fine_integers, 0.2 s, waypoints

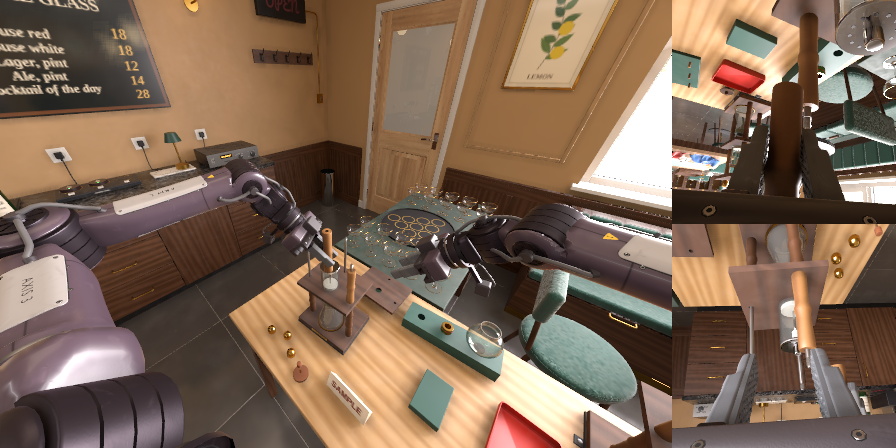R 552 112 386, 6 70 -71, -100 9 1, 40. L 496 277 385, 20 -68 -70, 96 28 0, 23. Base. Head 30 33. Camera 133 48 768, 72 42 -55, 51 -86 0
55195,11184,38570,-16726,18307,6965,3991,49636,27681,38460,14683,19464,-6126,2306,0,0,0,5300,5741

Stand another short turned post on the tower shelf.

55182,11185,38567,-16728,18308,6967,3991,52040,32034,40556,14443,19703,-5998,14,-1,8,3,5300,5755
